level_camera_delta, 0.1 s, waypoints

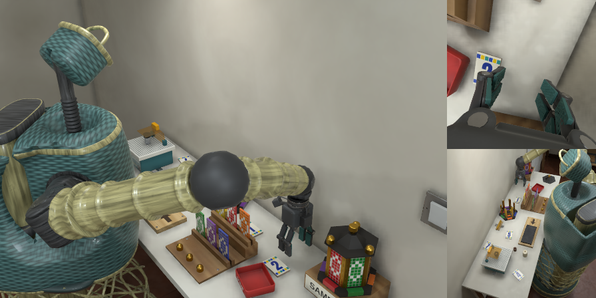R 200 937 1123, 0 100 0, 83 0 56, 70. Base. Camera 1789, -1 47 88, 100 2 0

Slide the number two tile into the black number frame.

R486492485499499500500 B500500500
